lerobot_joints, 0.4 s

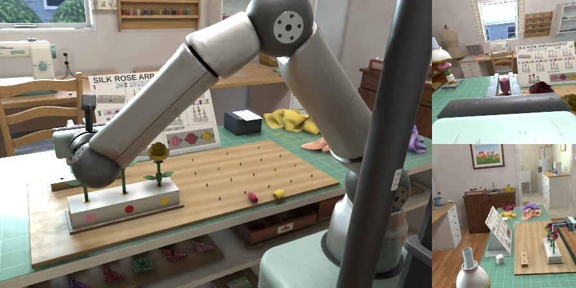R joints -79 33 -8 103 -99 73 137, 418 495 255, 100 0 -2, 0 -100 0, 20. Torso joints 441. Camera -359 564 526, 82 -43 -39, -45 -89 3
{"j1.pos": -78.7, "j2.pos": 33.0, "j3.pos": -8.0, "j4.pos": 102.5, "j5.pos": -99.2, "j6.pos": 73.3, "j7.pos": 137.4, "grip.pos": 18, "t1.pos": 441.0}

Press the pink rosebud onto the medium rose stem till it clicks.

{"j1.pos": -79.0, "j2.pos": 34.8, "j3.pos": -8.4, "j4.pos": 102.3, "j5.pos": -100.4, "j6.pos": 74.6, "j7.pos": 139.2, "grip.pos": 15, "t1.pos": 441.1}
